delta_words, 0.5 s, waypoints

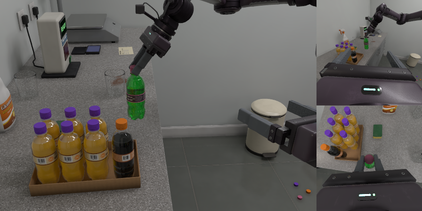R -66 352 888, -59 79 -16, -27 0 96, 27. L 197 275 496, -48 7 87, 87 12 47, 110. Camera 578, 0 47 88, 100 0 0

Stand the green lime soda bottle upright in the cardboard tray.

R left 29 down 1 near 123 ccw 10 close 27 L down 1 near 1
